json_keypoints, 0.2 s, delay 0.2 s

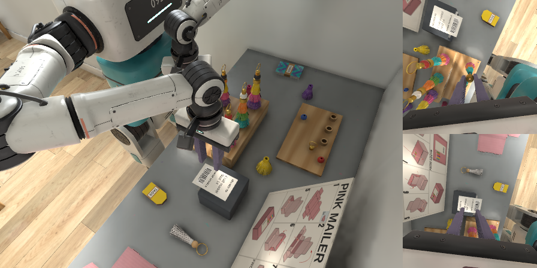R 416 -211 214, 0 -1 -100, -100 0 0, 33. L 256 -53 191, 0 0 -100, -87 -50 0, 23. Base. Camera 610 -468 773, -37 46 -81, 84 54 -8
{"right": {"points": [415.8, -209.7, 334.4, 442.7, -210.7, 214.4, 389.2, -210.6, 214.3]}, "left": {"points": [256.4, -53.3, 310.6, 237.8, -63.8, 190.6, 274.9, -42.4, 190.6]}, "base": [0.0, 0.0, 0.000]}

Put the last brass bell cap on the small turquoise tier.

{"right": {"points": [415.9, -209.7, 334.3, 442.8, -210.7, 214.3, 389.3, -210.6, 214.2]}, "left": {"points": [256.2, -53.1, 287.1, 238.5, -62.9, 167.1, 273.9, -42.4, 167.2]}}
